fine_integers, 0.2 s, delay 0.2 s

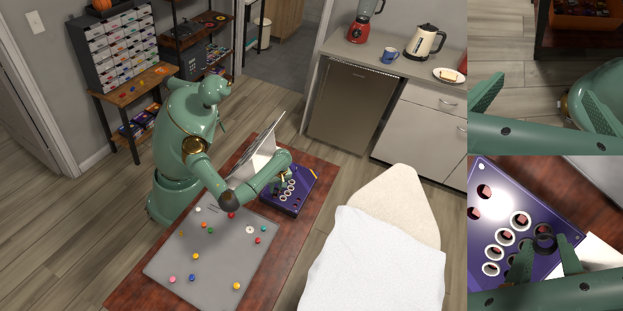R 563 -305 821, -1 -1 -100, -92 -40 1, 33. L 209 353 558, 49 -42 -77, -65 -76 0, 110. Base. Camera 403 -1207 1930, -4 71 -71, 100 8 3
56315,-30511,82064,26171,-17228,-46,3311,20930,35253,55783,25806,-9588,9353,11000,0,0,0

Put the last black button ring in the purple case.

60576,-22655,80994,27142,-15773,52,41,20937,35241,55803,25803,-9588,9353,11000,7,11,3
